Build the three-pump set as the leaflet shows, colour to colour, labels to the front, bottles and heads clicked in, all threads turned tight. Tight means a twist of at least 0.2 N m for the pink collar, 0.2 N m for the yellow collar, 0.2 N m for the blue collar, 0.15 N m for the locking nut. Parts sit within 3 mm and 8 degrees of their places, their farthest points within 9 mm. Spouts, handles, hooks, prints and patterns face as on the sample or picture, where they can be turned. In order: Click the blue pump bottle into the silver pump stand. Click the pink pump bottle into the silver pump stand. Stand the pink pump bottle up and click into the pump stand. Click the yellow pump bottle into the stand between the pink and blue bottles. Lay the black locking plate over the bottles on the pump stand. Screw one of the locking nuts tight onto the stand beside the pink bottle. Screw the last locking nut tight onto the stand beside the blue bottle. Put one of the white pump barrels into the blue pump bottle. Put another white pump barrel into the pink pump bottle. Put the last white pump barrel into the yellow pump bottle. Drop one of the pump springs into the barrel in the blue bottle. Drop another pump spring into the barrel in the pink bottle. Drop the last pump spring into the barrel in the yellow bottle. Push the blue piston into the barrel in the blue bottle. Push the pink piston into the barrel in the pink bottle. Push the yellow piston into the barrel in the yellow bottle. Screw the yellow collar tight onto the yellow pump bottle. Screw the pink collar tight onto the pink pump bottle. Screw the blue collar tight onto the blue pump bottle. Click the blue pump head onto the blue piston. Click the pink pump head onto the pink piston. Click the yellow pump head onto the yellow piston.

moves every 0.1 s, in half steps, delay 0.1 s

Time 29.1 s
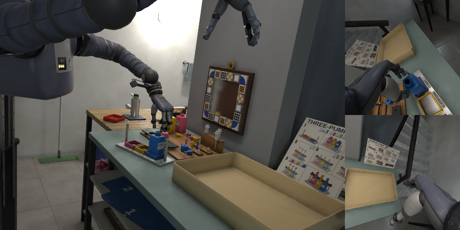C513 R537486438500600500600500498096t515488623i521606624m504606625r487607622l472604602e471480384 L497576534501600500428500569039t514481625i524427625m506426625r490460566l479461559e432510612

L524490585500472500500
L524496585500466500500
L522498581500464500500
L520496577500464500500
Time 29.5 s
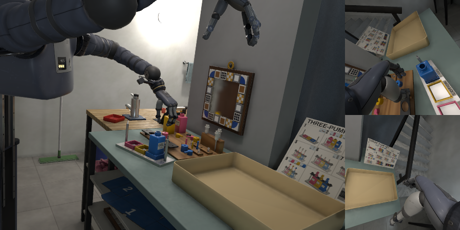C513 R537485438500600500600500498096t515488623i521606624m504606625r487607622l472604602e471480384 L502574552500600500415500552039t514481625i524427625m507426625r490460566l479461560e423506615

L520496577500464500500
L521498579500464500500
L521498579502464499500
L521496579502464499500
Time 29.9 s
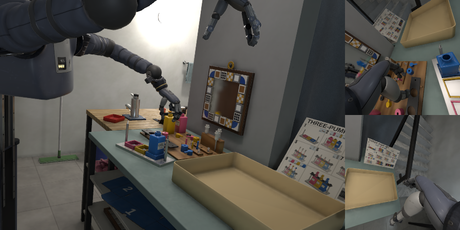C513 R537485438500600500600500498096t515488623i521606624m504606625r487607622l472604602e471480384 L506574567500600499405500531039t514481625i524427625m507426625r490460566l479461560e417504616

L522496577500464500500
L522498577500464500500
L520498577500464500500
L521496579503464501500
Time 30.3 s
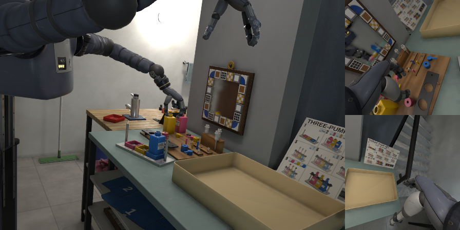C513 R537485438500600500600500498096t515488623i521606624m504606625r487607622l472604602e471480384 L511573586500600499400500501039t514481625i524427625m507426625r490460566l479461560e415503617

L521496579503464501500
L522496577500464500500
L520496577500464500500
L520496577502464499500
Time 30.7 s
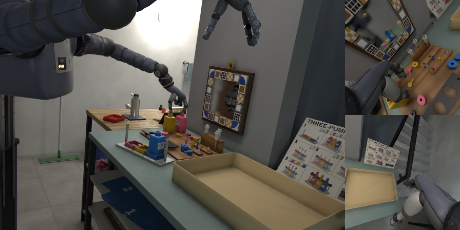C513 R537485438500600500600500498096t515488623i521606624m504606625r487607622l472604602e471480384 L516572603500600499404499473039t514481625i524427625m507426625r490460566l479461560e416504617

L522498577502464499500e521500498
L523498578502464499500e525500496
L525494582502464499500e529502494
L523498583500470500500
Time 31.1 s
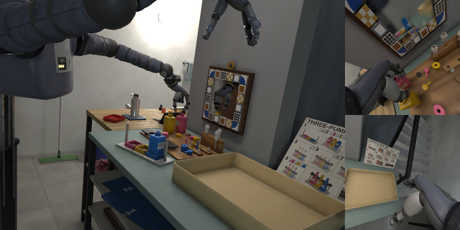C513 R537486438500600500600500498096t515488623i521606624m504606625r487607622l472604602e471480384 L521572620500600500414500448039t514481625i524427625m507426625r490460566l479461560e420504616

L522500581500478500500
L516508566502486499500
L509516538502492499500
L504518516
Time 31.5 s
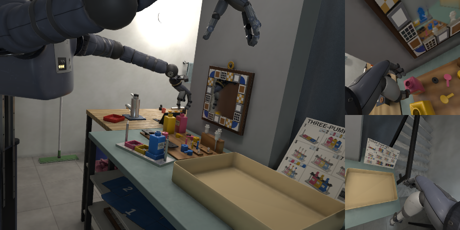C513 R537485438500600500600500498096t515488623i521606624m504606625r487607622l472604602e471480384 L525573636500600500423500436039t514481625i524427625m507426625r490460566l479461560e427506614

L502510504
L500502500
hold
hold
L498518501
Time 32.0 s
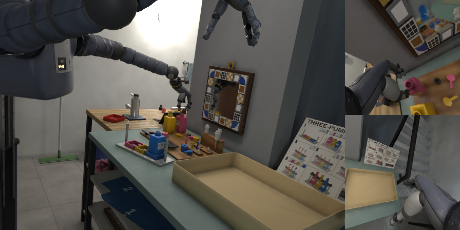C513 R537485438500600500600500498096t515488623i521606624m504606625r487607622l472604602e471480384 L525575637500600500424500436039t514481625i524427625m507426625r490460566l479461560e428507614

L498534501
L500536500
L502528499
L499516498
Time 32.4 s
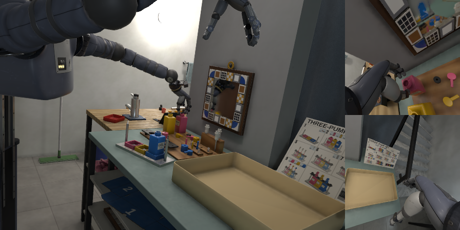C513 R537485438500600500600500498096t515488623i521606624m504606625r487607622l472604602e471480384 L525580637500600500424500436039t514481625i524427625m507426625r490460566l479461560e429508613

hold
hold
hold
Lt501495500i500504500m500504500
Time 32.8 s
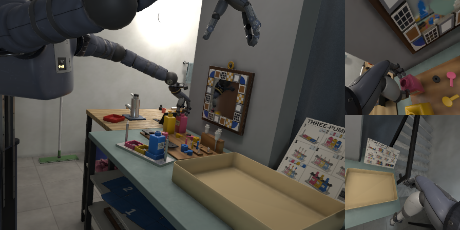C513 R537485438500600500600500498096t515488623i521606624m504606625r487607622l472604602e471480384 L525582637500600500423500436039t514481625i524427625m507426625r490460566l479461560e430509613

Lt501487500i500512500m500512500
Li500512500m500512500
Lt500497499i499502499m500502499
Lt500491497i499504498m499503498r500500498l500500498
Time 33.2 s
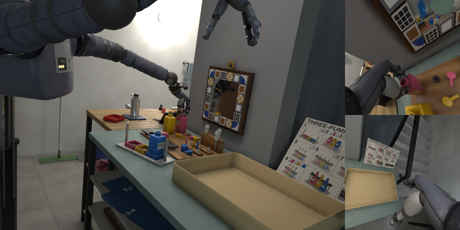C513 R537486438500600500600500498096t515488623i521606624m504606625r487607622l472604602e471480384 L525582637500600500423500436020t515471625i524436626m507436626r490460566l479461560e430509613

Lt501484495i499507498m499506497r500500497
L500498500t501491498i499505499m500504499r500500497l501500497
L500484500500502500500t501491498i499506499m500505499r500500497
L500466500t501488497i499507498m500506498r500500497l501499497
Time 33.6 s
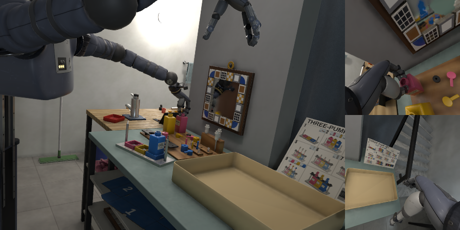C513 R537486438500600500600500498096t515488623i521606624m504606625r487607622l472604602e471480384 L525582637500600500423500436018t515469624i524436625m506436625r490460563l479461557e430509613

L500442500500510500500t501487496i499508498r500500497
L501424497500520500500t501485495m500507497r500500497l500500498
L498422496500528500500t502483494i498509497m500508497r500499497l500500498
L497430495500534500500t502481493i498510496m499509496l500500498
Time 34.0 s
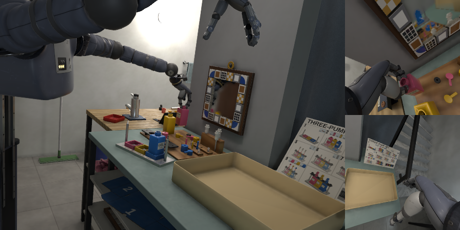C513 R537486438500600500600500498096t515488623i521606624m504606625r487607622l472604602e471480384 L525571637500600500419500442017t515469624i524436625m506436625r490460560l479460554e427506614

L496440493500538500500i498511496r500499498l500499498
L494448489498538501500r500499498
L491452487500538500500l500499499
L486456482500538500500
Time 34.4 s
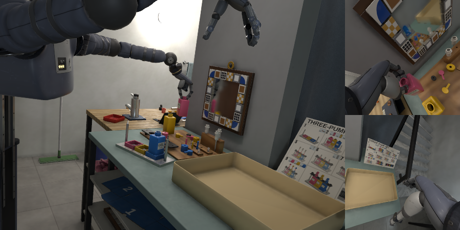C513 R537486438500600500600500498096t515488623i521606624m504606625r487607622l472604602e471480384 L524558636500600500406500465016t515468623i523436625m505437624r490459557l479459552e422503615

L482460474500538500500r499499499l500499499
L479464468500536500500
L477472465500536500500
L476480463498538501500
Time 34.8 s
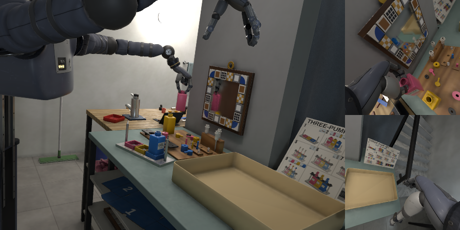C513 R537485438500600500600500498096t515488623i521606624m504606625r487607622l472604602e471480384 L521549631500600501400500493016t515468623i523436625m505437624r490458556l478458551e418502616

L474488459498538501500
L473494458500538500500
L471498457500538500500
L471502457498536501500t501482494r500499500
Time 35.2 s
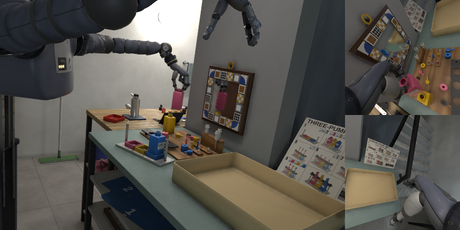C513 R537486438500600500600500498096t515488623i521606624m504606625r487607622l472604602e471480384 L514546621500600501403500525016t515468623i523436625m505437624r490458556l478458551e414501617

L472506458498536501500
L473510458498538501500
L474512459500538500500
L474512459500536500500
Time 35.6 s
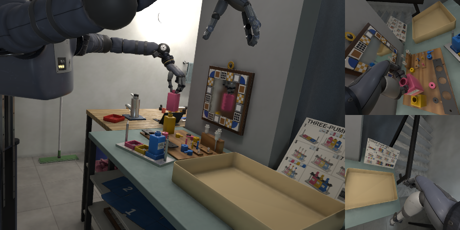C513 R537485438500600500600500498096t515488623i521606624m504606625r487607622l472604602e471480384 L508547612500600500414500551016t515468624i523436625m505437624r490457556l478458551e411500617

L472514460498536501500
L472514458498538501500
L474514459500538500500
L474514459500536500500
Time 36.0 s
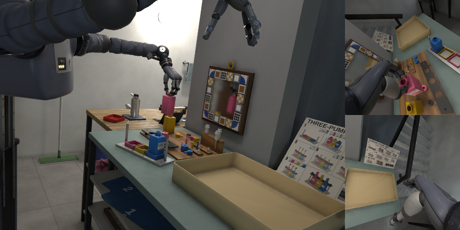C513 R537485438500600500600500498096t515488623i521606624m504606625r487607622l472604602e471480384 L502551603500600500431500573016t515468624i523436625m505437624r490457556l478458551e410500618

L474514459500536500500
L473514458500538500500
L473514458498538501500
L474512459498536501500
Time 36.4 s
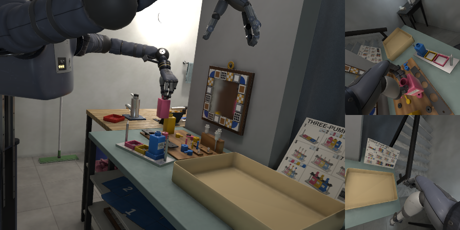C513 R537485438500600500600500498096t515488623i521606624m504606625r487607622l472604602e471480384 L497554594501600500454500589016t515468624i523436625m505437624r490457556l478458551e410501617

L472514460501536502500
L472514458501538502500
L474514459500538500500t500482494m500509496
L474514459498536501500
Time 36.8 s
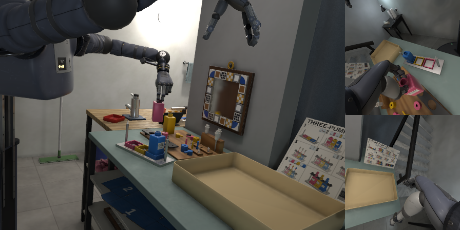C513 R537486438500600500600500498096t515488623i521606624m504606625r487607622l472604602e471480384 L491557585500600500481500598016t515468624i523436625m505437624r490457556l478458551e412501617

L474514459498536501500
L474514459500536500500
L474514459500538500500
L472514460500538500500e520500499
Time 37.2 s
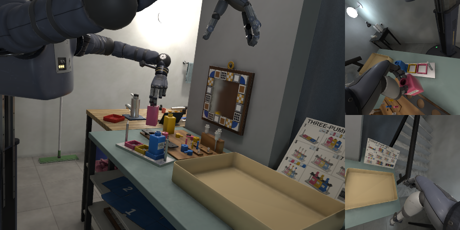C513 R537486438500600500600500498096t515488623i521606624m504606625r487607622l472604602e471480384 L485560576500600500508500600016t514468624i523437625m505437624r490457556l478458551e415503617

L474514459500536500500e521500498
L473514458500536500500e523502497
L470516455500536500500
L468518451498536501500
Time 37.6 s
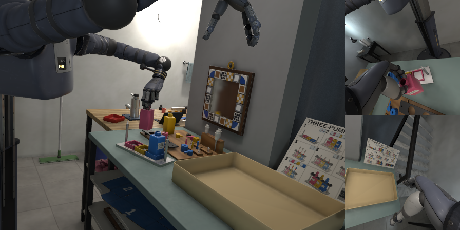C513 R537486438500600500600500498096t515488623i521606624m504606625r487607622l472604602e471480384 L479564567500600500536500593016t514468624i523437625m505437624r490457556l478458551e419503616

L461526443499532503500
L460530440500526500500
L471528454500516500500
L484524474
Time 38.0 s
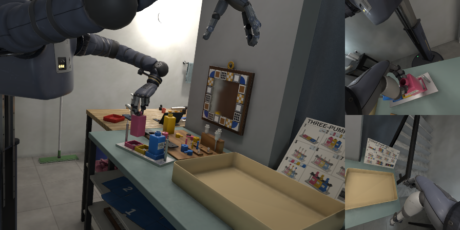C513 R537486438500600500600500498096t515488623i521606624m504606625r487607622l472604602e471480384 L471569555500600500556500583016t514468624i523437625m505437624r490457556l478458551e424505615

L493514490
L496504497
hold
hold
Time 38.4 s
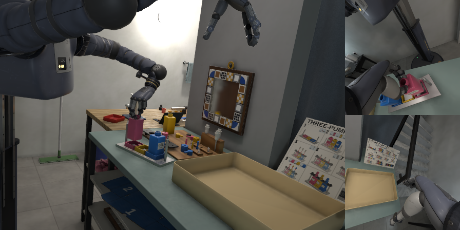C513 R537485438500600500600500498096t515488623i521606624m504606625r487607622l472604602e471480384 L470572553500600500556500583016t514468624i523437625m505437624r490457556l478458551e425506615

L500500500
hold
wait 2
L501514502498504501500t504473489i498514495m500514493
L501528502t504471488i498515495m500515493
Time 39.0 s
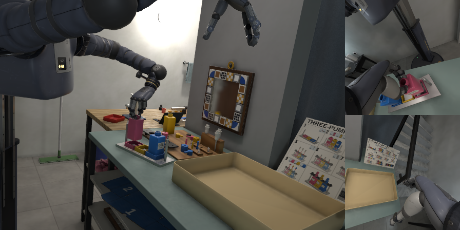C513 R537486438500600500600500498096t515488623i521606624m504606625r487607622l472604602e471480384 L470572553500600500556500583016t514468624i523437625m505437624r490457556l478458551e425506615

L503534501498504501500t504469487i498517494m500516492
L502532499
L500524500500500500500
L498518501
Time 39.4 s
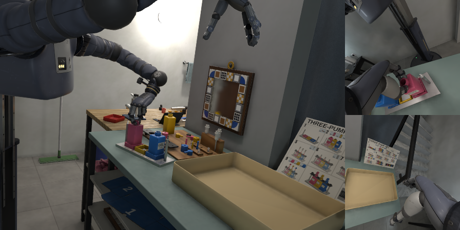C513 R537486438500600500600500498096t515488623i521606624m504606625r487607622l472604602e471480384 L471579553499600499559502581016t514468624i524438625m506437624r490457556l478458551e427508614

L497516499
L499514498
L500518500
L498524501
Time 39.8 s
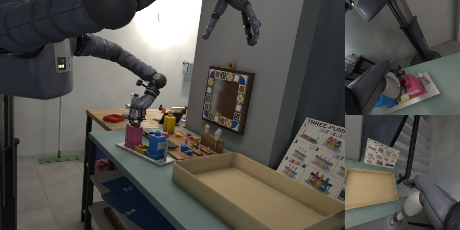C513 R536485438500600500600500498096t515488623i521606624m504606625r487607622l472604602e471480384 L470582553499600499558501581015t514468624i525438625m506437624r490457556l478458551e428509614

L498530501t505468485i497515494m499514494
L498536501
hold
hold
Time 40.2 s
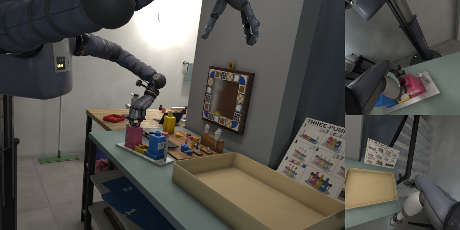C513 R536485438500600500600500498096t515488623i521606624m504606625r487607622l472604602e471480384 L471582553500600500558500581015t514468623i525438624m506437624r490457556l478458551e428509613

hold
L499524503
L499514503
L498504501
L498494501
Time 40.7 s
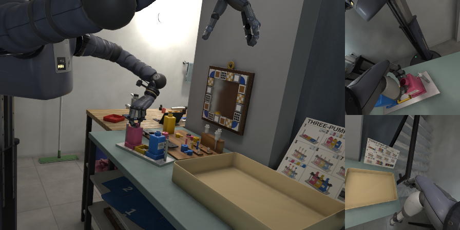C513 R536486438500600500600500498096t515488623i521606624m504606625r487607622l472604602e471480384 L471582553499600499558501581015t514468623i525438624m505437624r490457556l478458551e428510613

L498492501
hold
hold
Lt502484495i498508498m500508497
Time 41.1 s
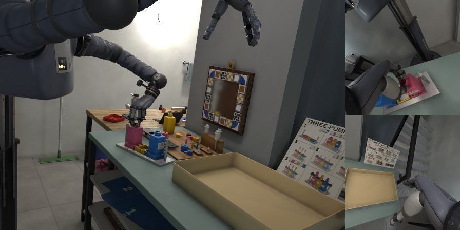C513 R537485438500600500600500498096t515488623i521606624m504606625r487607622l472604602e471480384 L471582553499600499558502581015t514467623i525437625m505437624r490457556l478458551e427509614

Lt500499500i500501500m500501500
Lt500501500i500499500m500499500
Lt500502500i500497500m500497500
Lt500503499i500496499m500497499
Lt501509500i500492500m500492500r500501502l500501501
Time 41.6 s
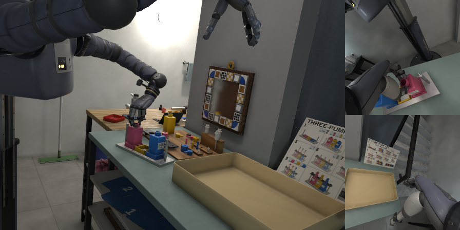C513 R537485438500600500600500498096t515488623i521606624m504606625r487607622l472604602e471480384 L470581553499600499558502581020t514470624i525435625m505434625r490457556l478458551e427509614

Lt501509500r500500504l501503503
Lt501507501i499495501m501495501r500501504l500501504
Lm501498500r500503504l500501503
Lr500502504l500499504
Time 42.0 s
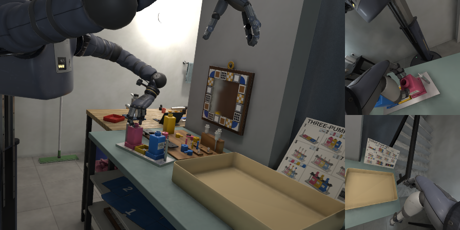C513 R537485438500600500600500498096t515488623i521606624m504606625r487607622l472604602e471480384 L470581553499600499558502581037t515479624i525427625m506427625r490458559l478460554e427509614

L500492500r500501505l501501504
L500478500r500499503l501501504
L505464509500492500500r500500502
L512458523502478499500r500500501
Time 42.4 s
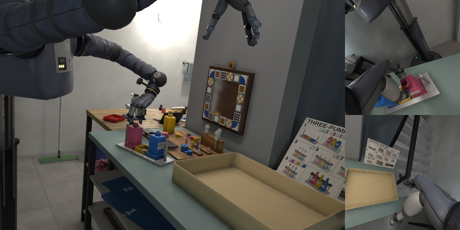C513 R537486438500600500600500498096t515488623i521606624m504606625r487607622l472604602e471480384 L470580553499600499558502581039t515481624i524426626m506426625r490460564l478460558e427509614

L517466532502468499500
L518480534500464500500
L517490532500464500500
L514496527502462499500
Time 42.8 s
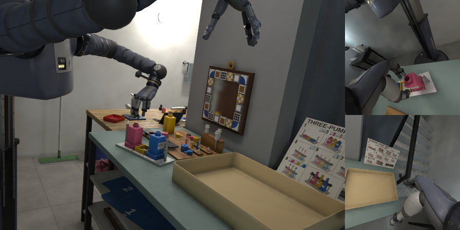C513 R537485438500600500600500498096t515488623i521606624m504606625r487607622l472604602e471480384 L474572559499600499540501592039t515481624i524426626m506426625r490460566l479461560e420505616

L513498525502462499500
L513498525500462500500
L513500525500462500500
L513500525502462499500
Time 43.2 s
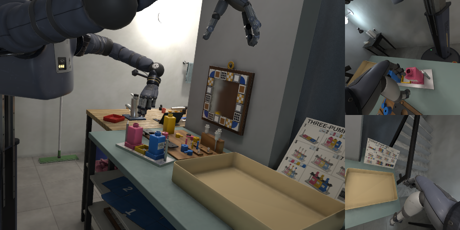C513 R537486438500600500600500498096t515488623i521606624m504606625r487607622l472604602e471480384 L477571565499600500513500599039t515481624i524426626m506426625r490460566l479461560e414503617

L513500525502462499500
L513500525499464498500
L510500524499464498500
L511500526500462500500
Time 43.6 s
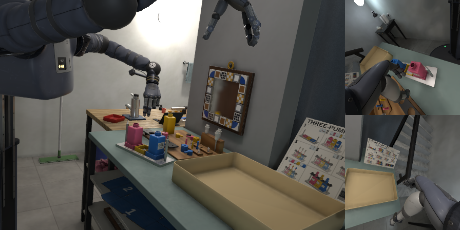C513 R537485438500600500600500498096t515488623i521606624m504606625r487607622l472604602e471480384 L480571571500600500484500599039t515481624i524426626m506426625r490460566l479461560e408501618

L513500525500462500500
L513500525500462500500
L513500525502462499500e476496501
L513498525502462499500e477500503
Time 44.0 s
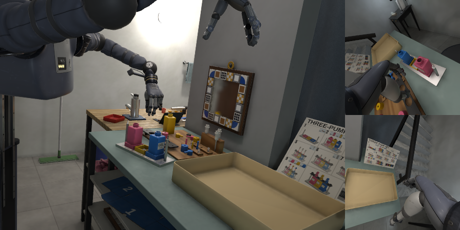C513 R537485438500600500600500498096t515488623i521606624m504606625r487607622l472604602e471480384 L482571576500600500457500590039t515481624i524426626m506426625r490460566l479461560e403498618

L512498523500462500500
L513500525500462500500
L511502526500464500500
L513500525500464500500
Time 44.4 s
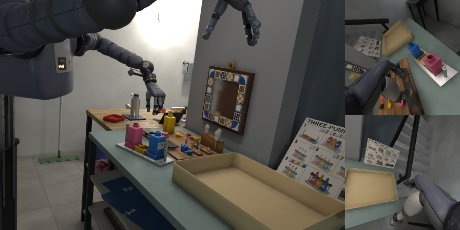C513 R537485438500600500600500498096t515488623i521606624m504606625r487607622l472604602e471480384 L485571582500600500433500574039t515481624i524426626m506426625r490460566l479461560e398498618

L513500525500462500500
L513498525502462499500
L512498523502462499500
L512500523500462500500
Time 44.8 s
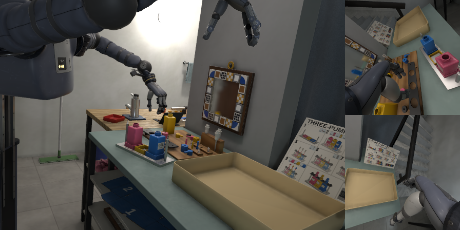C513 R537486438500600500600500498096t515488623i521606624m504606625r487607622l472604602e471480384 L488571587500600500417500555039t515481624i524426626m506426625r490460566l479461560e396496617

L513500525500462500500
L513500525500462500500
L513500525500462500500
L513500525500462500500
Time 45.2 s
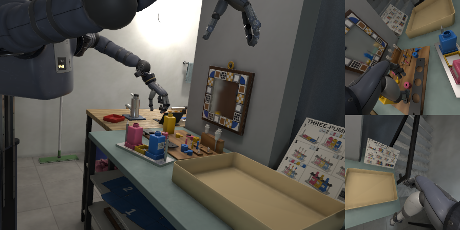C513 R537485438500600500600500498096t515488623i521606624m504606625r487607622l472604602e471480384 L491571593500600500404500526039t515481624i524426626m506426625r490460566l479461560e395495617

L513500525500462500500
L513500525500462500500
L513500525502462499500
L513498525502460499500
